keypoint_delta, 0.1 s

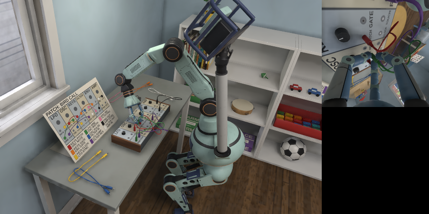R -66 942 1175, 38 77 -51, 46 -64 -62, 12, tips 0 -19 148, 11 3 147, -11 3 147. Base. Camera 1787, 4 58 81, 100 -7 0

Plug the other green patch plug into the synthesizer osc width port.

R498506500508491493496507508t500502499i485496492m515495491
